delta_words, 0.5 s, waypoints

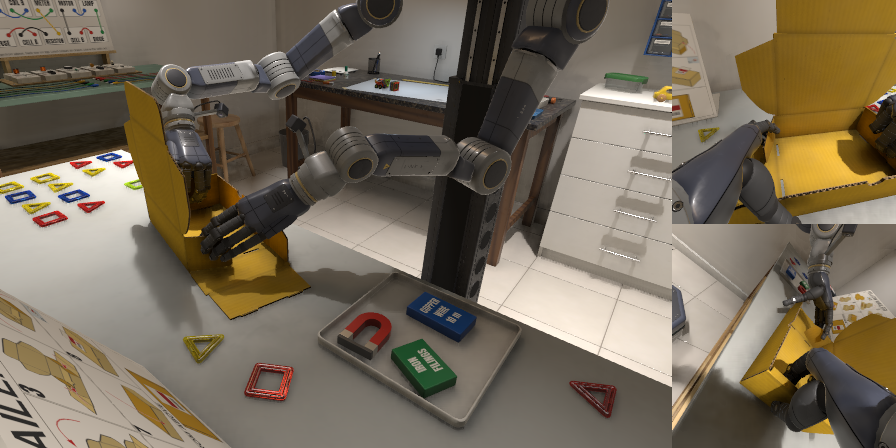R -281 375 808, -13 98 -12, 61 -2 -79, 3, tips 16 29 124, 22 47 122, 7 47 122, -11 47 63, -21 41 52. L -153 366 653, -46 80 39, 71 6 70, 96, tips 15 28 114, 24 -120 115, 2 -127 113, -13 -118 115, -28 -114 95. Base. Camera 1209, 1 47 88, 100 -3 0

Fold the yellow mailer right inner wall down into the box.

R down 4 tipnear 7 ccw 1 tipright 5 close 2t504540481i499493496m498492495r500498498l500501499 L left 4 down 2 away 4 tipaway 1t500502498i494495497m504506503r500493495l499494495 B500500500
